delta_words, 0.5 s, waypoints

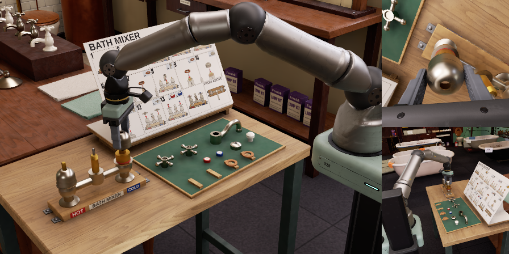R -204 707 1276, 1 100 0, -27 1 -96, 52. Base. Camera 1680, -1 47 89, 100 1 0

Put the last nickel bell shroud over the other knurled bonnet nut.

R down 13 away 1 tipaway 0 close 10 B500500500
